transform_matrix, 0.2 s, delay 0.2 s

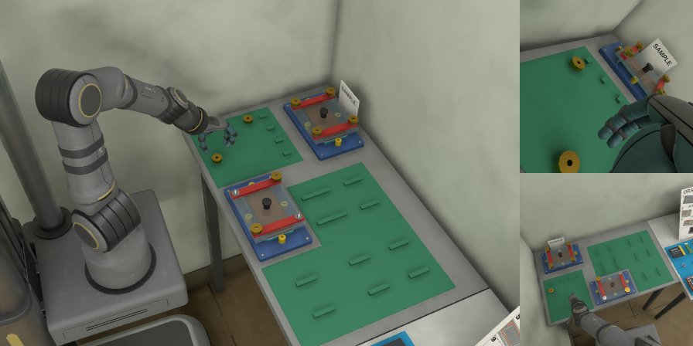R 349 239 862, 0 -1 -100, 99 17 0, 40, tips 13 13 104, 17 65 105, 3 66 105. Base. Camera 89 -765 1923, 23 62 -75, 94 -35 0
matrix: -0.171 0.985 0.001 0.349 0.985 0.171 -0.008 0.239 -0.008 0.000 -1.000 0.862; gripper: 0.040; thumb: 0.013 0.013 0.104; index: 0.017 0.065 0.105; middle: 0.003 0.066 0.105
base: 0.000 0.000 0.000

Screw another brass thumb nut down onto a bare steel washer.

matrix: -0.237 0.972 0.004 0.349 0.972 0.237 0.000 0.246 -0.001 0.004 -1.000 0.861; gripper: 0.041; thumb: 0.013 0.012 0.104
